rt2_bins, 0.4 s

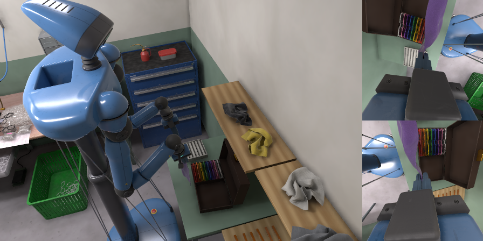R 349 -105 332, 24 24 -94, 97 -1 24, 5. L 349 102 335, 23 -25 -94, -97 1 -24, 2. Base. Camera 201 -1064 1463, 12 75 -66, 97 -24 -9

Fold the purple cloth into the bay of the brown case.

0 128 128 128 128 128 128 254 128 128 128 128 128 128 254 128 128 128
